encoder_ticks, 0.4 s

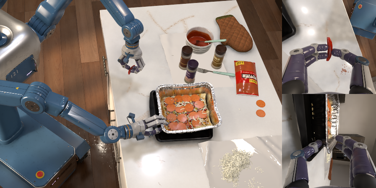R joints 107 -23 43 115 -39 -122, 790 188 977, 54 82 -20, 10 17 98, 34, tips 0 -27 145, 12 24 147, -12 24 147. L joints 163 32 104 -29 -55 18, 509 347 980, 8 -10 -99, -97 -23 -5, 7, tips 0 14 129, 12 -10 130, -12 -10 130. Torso joints 636. Camera 1214 -683 2479, -32 51 -80, 81 58 5
3261,1790,2534,3352,1606,665,34,0,-27,145,12,24,147,-12,24,147,3905,2412,3232,1714,1419,2255,7,0,14,129,12,-10,130,-12,-10,130,636

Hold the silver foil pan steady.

3247,1792,2519,3341,1608,673,21,0,-21,145,12,17,147,-12,17,147,3835,2364,3089,1862,1501,2354,0,0,11,128,12,-9,130,-12,-8,129,636
